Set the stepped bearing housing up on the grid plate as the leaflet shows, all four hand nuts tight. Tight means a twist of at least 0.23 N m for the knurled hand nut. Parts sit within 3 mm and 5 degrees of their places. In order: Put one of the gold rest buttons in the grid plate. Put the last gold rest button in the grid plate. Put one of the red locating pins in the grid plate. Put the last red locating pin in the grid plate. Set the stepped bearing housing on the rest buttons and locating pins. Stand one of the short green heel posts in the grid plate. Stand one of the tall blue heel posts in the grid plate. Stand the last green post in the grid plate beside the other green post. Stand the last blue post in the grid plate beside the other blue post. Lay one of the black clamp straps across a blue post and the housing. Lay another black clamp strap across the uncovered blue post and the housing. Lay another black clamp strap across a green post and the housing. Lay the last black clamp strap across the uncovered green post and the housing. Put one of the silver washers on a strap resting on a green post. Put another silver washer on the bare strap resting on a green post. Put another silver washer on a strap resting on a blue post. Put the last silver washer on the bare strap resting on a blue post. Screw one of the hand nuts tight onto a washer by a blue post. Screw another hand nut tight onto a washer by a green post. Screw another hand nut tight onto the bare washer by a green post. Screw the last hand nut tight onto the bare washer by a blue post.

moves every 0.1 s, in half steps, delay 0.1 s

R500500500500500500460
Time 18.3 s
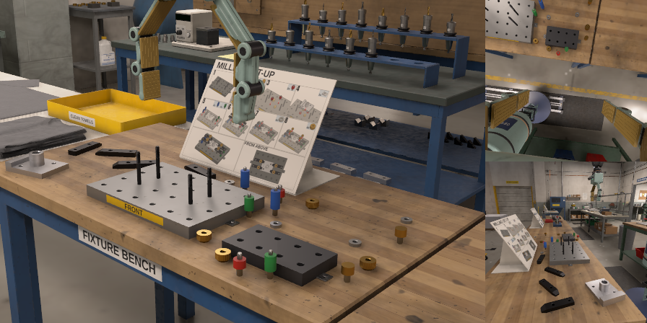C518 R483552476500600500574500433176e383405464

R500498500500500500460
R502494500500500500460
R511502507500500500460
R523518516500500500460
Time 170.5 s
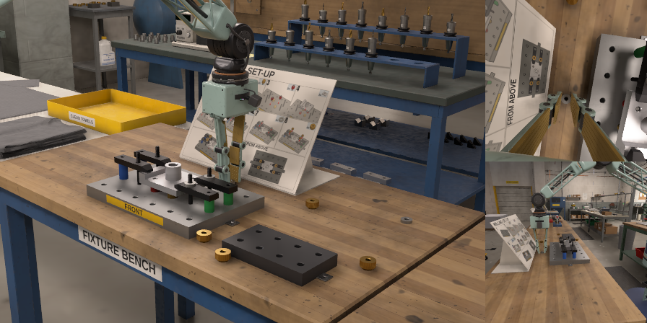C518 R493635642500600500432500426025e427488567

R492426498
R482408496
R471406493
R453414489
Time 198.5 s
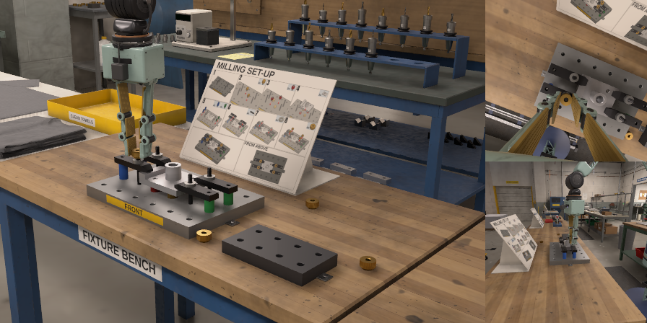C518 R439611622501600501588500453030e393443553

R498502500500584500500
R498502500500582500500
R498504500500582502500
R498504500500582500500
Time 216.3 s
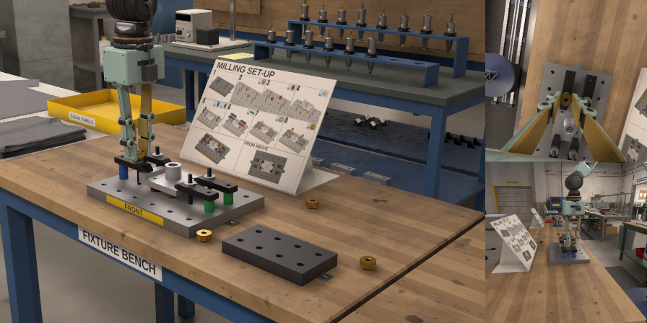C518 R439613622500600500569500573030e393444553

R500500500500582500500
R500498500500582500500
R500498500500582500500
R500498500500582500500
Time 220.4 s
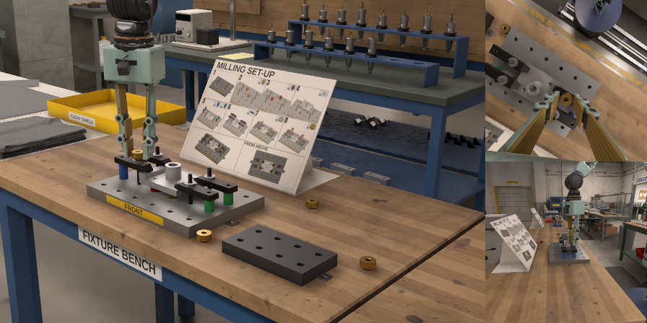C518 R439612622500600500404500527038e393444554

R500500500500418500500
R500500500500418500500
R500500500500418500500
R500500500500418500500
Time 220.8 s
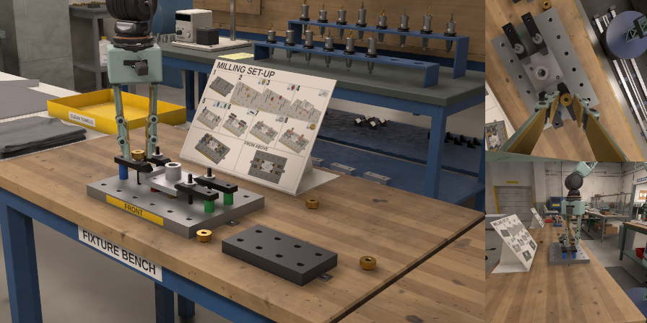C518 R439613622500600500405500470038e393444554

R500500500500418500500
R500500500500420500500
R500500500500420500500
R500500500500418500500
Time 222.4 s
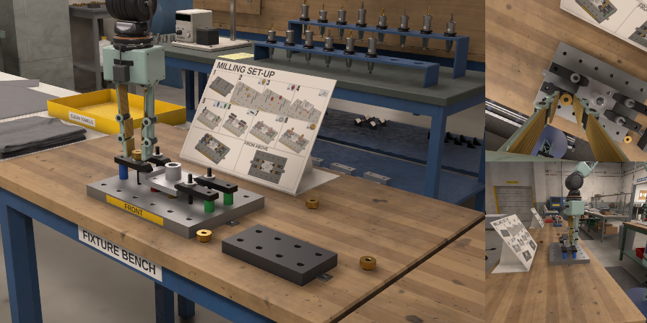C518 R439612622500600500593500464038e393443553

R500500500500418500500
R500500500500418500500
R500500500500418500500
R500500500500418500500
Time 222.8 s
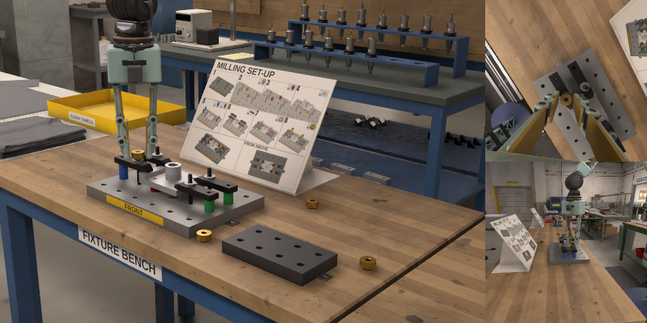C518 R439613622500600500597500524038e393443553

R500500500500420500500
R500500500500420500500
R500500500500418500500
R500500500500418500500
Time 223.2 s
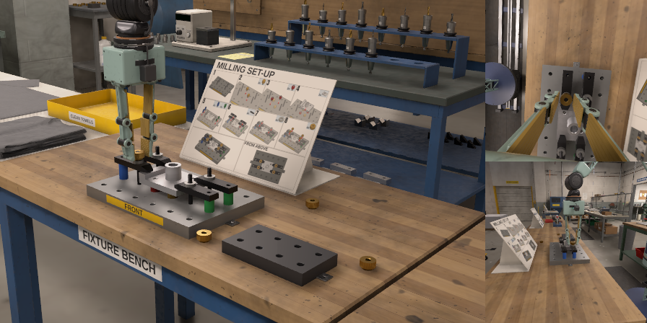C518 R439613622500600500566500575038e393444553

R500500500500418500500
R500500500500420500500
R500500500500418500500
R500500500500418500500
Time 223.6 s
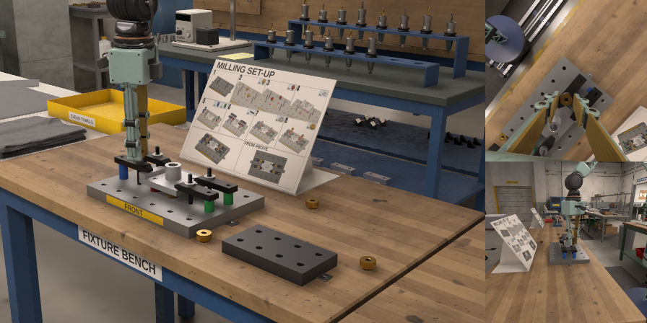C518 R439613622500600500518500598038e393444554

R500500500500418500500
R500500500502420500500
R500500500502424500500
R500500500500452500500
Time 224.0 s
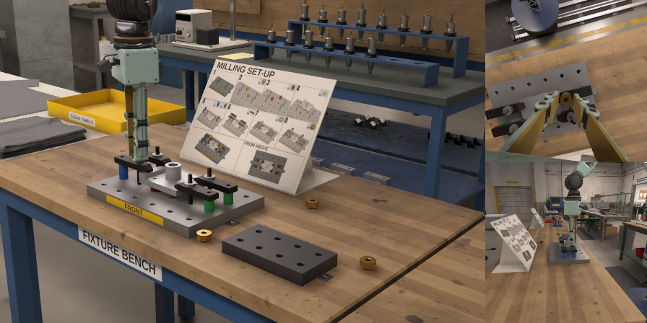C518 R439613622500600500451500587038e393444554

hold
R500500500
R500500498500502500462
R500500500
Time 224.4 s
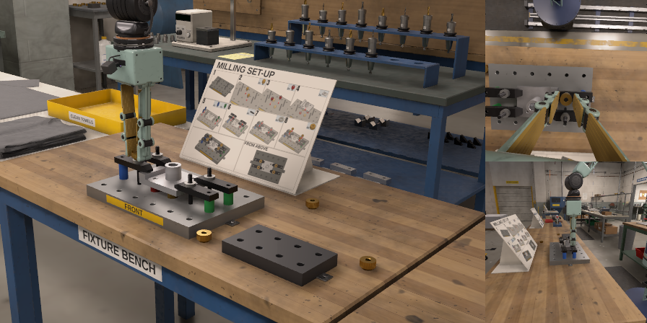C518 R439613622500600500434500575038e393444554

hold
hold
hold
hold
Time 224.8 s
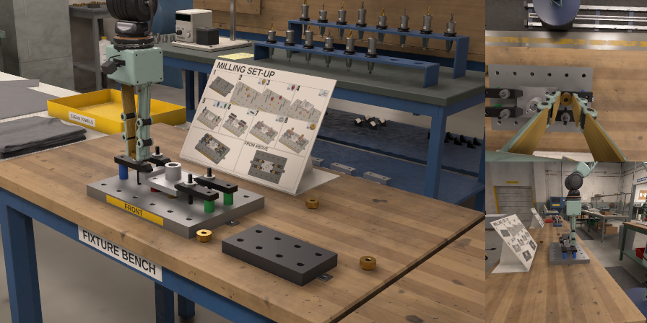C518 R439613622500600500434500575030e393444554

R500500500500506500500
R500500500500534500500
R500500500500564500500
R500500500500578500500
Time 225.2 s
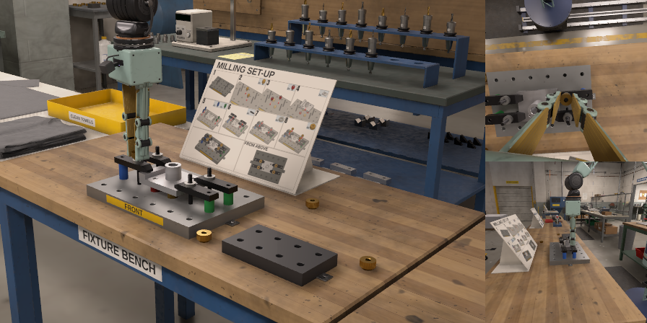C518 R439613622500600500442500582030e393444554

R500500500500582500500
R500500500500582500500
R500500500500582500500
R500500500500582500500
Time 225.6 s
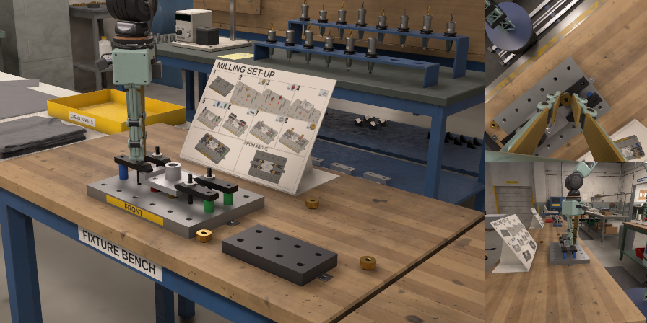C518 R439613622500600500506500600030e393444553

R500500500500582500500
R500500500500580500500
R500500500500580500500
R500500500500582500500
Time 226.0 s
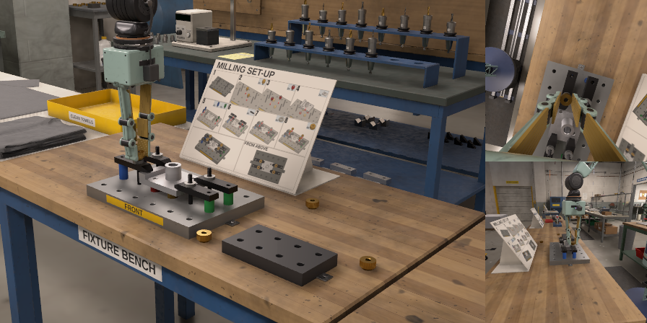C518 R439613622500600500562500578030e393444553

R500500500500582500500
R500500500500582500500
R500500500500582500500
R500500500500582500500
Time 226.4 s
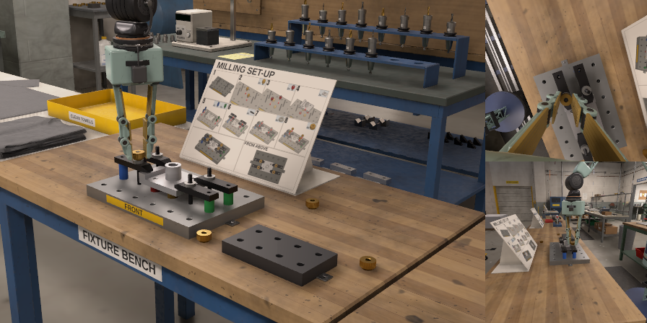C518 R439613622500600500594500535030e393444553

R500500500500582500500
R500500500500582500500
R500500500500580500500
R500500500500582500500
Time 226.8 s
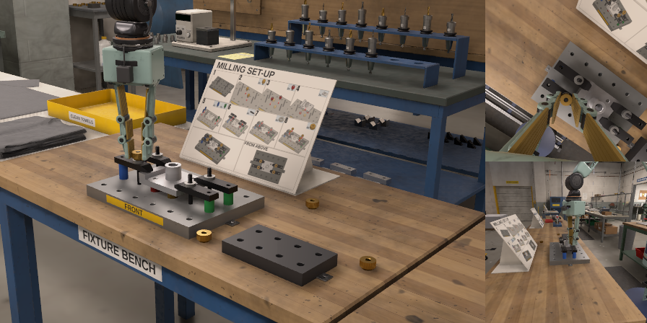C518 R439613622500600500597500474030e393444553

R500500500500582500500
R500500500500582500500
R500500500500582500500
R500500500500582500500
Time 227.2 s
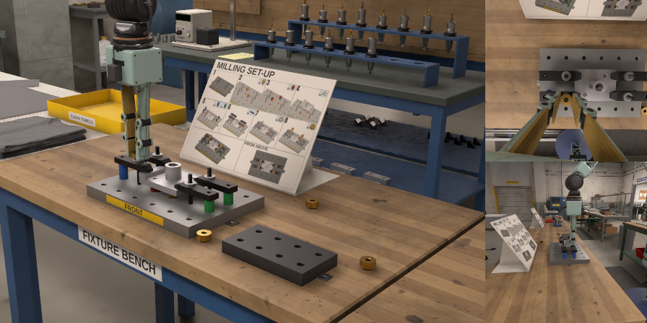C518 R439613622500600500564500423030e393444554

R500500500500582500500
R500500500500582500500
R500500500500580500500
R500500500500580500500
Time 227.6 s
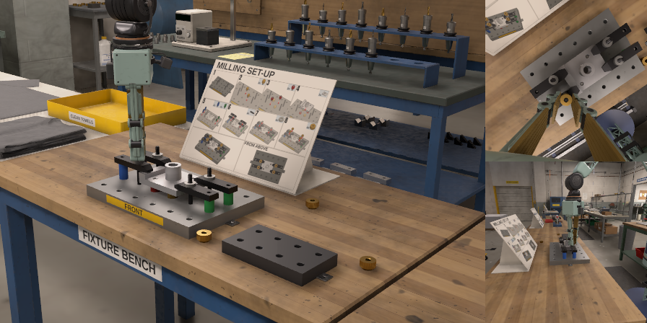C518 R439613622500600500500500400030e393444554

R500500500500582500500
R500500500500582500500
R500500500500582500500
R500500500500582500500
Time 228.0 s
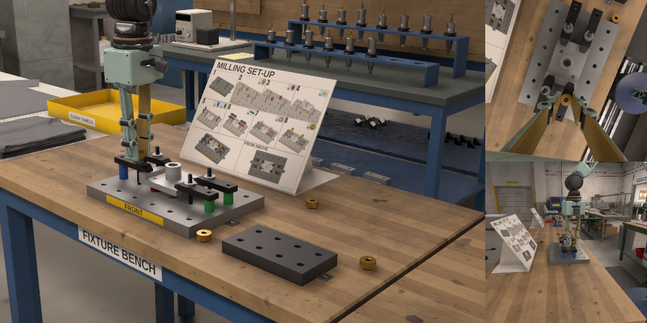C518 R439613622500600500443500418030e393444554

R500500500500582500500
R500500500500582500500
R500500500500582500500
R500500500500580500500
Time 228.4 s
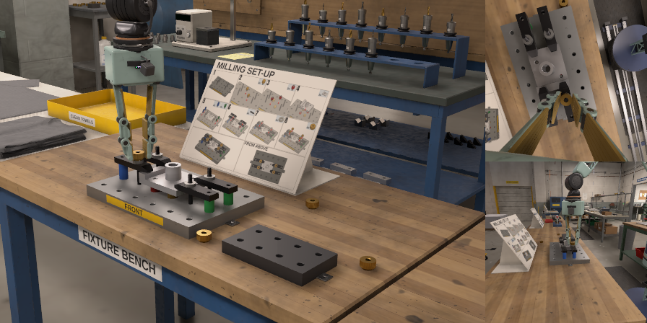C518 R439613622500600500409500459030e393444554

R500500500500580500500
R500500500500582500500
R500500500500564500500
R500500500500530500500
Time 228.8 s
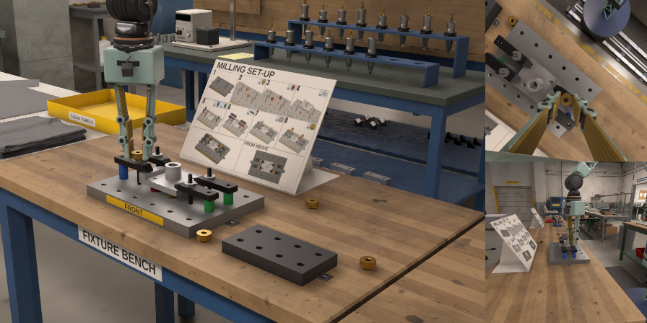C518 R439613622500600500402500519030e393444554

hold
hold
R500500500500500500500
hold
R500500500500500500510
R500500500500500500508
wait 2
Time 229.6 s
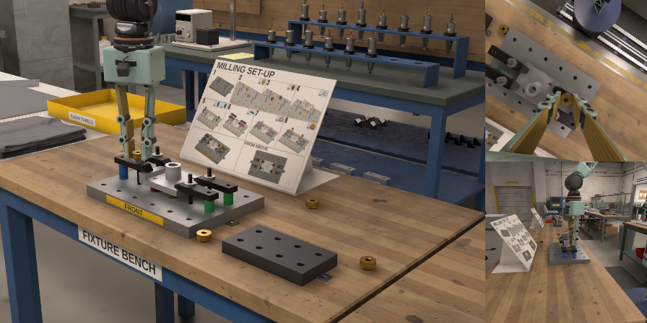C518 R439613622500600500405500532031e393444554

hold
hold
R500500500500482500500
R500500500500450500500
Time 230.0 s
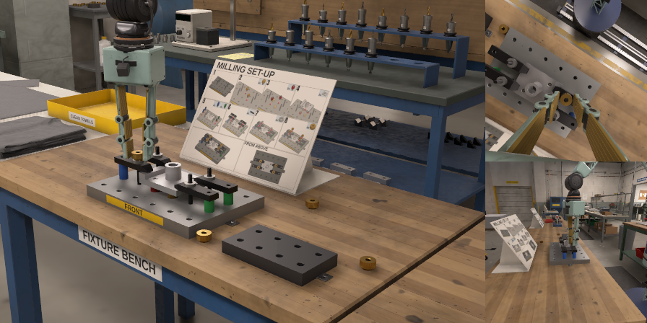C518 R439613622500600500405500530038e393444554

R500500500500426500500
R500500500500418500500
R500498500500418500500
R500498500500418500500
